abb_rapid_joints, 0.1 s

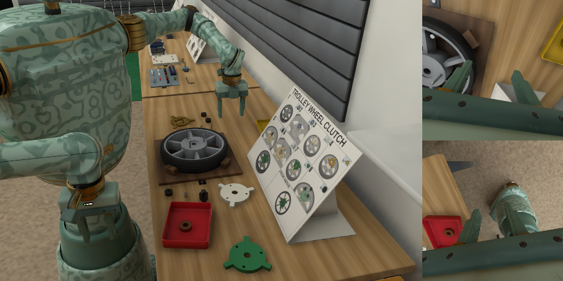R joints 95 54 -106 121 -125 91 87, 386 -229 129, 0 0 -100, -71 -70 0, 42. L joints 92 95 -106 122 106 -88 9, 309 449 116, 0 -1 -100, 71 71 0, 70. Torso joints 388. Base. Camera 888 -531 679, -48 71 -51, 83 56 -1
T_ROB_R: MoveAbsJ [95.4,53.9,-106.4,121.2,-124.8,90.9,86.7], vmax, fine, tool0;
T_ROB_R: g_MoveTo 41.7;
T_ROB_L: MoveAbsJ [92.0,94.8,-105.7,121.7,106.3,-88.0,8.8], vmax, fine, tool0;
T_ROB_L: g_MoveTo 70.0;
Set_torso [387.6];
Set_base [0.0,0.0,0.0];

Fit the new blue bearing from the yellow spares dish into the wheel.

T_ROB_L: MoveAbsJ [90.6,92.5,-105.1,108.4,108.5,-84.7,-3.8], vmax, fine, tool0;
T_ROB_L: g_MoveTo 65.5;
